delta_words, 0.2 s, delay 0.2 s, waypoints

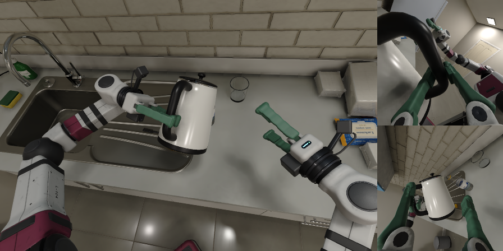R 135 407 232, -48 23 85, 32 95 -8, 100. L -89 399 254, 85 4 -53, -29 -81 -52, 14. Camera 741, -10 86 51, 99 12 0

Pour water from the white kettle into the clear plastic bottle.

R up 2 near 2 tipaway 0 open 1 L right 4 up 8 away 8 tipnear 3 ccw 1 tipleft 3 close 14
